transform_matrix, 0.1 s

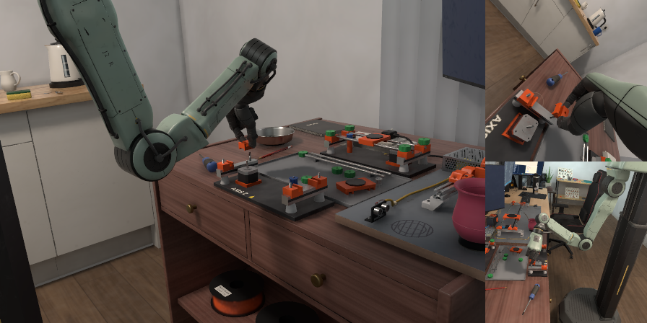R 530 171 114, 26 2 -97, -2 100 2, 10, tips 20 37 148, 21 79 150, 8 55 76, -14 52 68. Base. Camera -92 -809 412, 50 81 -30, 84 -54 -6
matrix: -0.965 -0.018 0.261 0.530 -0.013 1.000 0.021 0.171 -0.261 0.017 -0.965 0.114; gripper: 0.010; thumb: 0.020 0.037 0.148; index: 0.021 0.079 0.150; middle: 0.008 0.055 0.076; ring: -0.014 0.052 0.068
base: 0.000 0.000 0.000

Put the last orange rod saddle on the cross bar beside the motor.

matrix: -0.967 -0.017 0.255 0.531 -0.012 1.000 0.021 0.171 -0.256 0.017 -0.967 0.111; gripper: 0.000; thumb: 0.022 0.053 0.144; index: 0.023 0.062 0.145
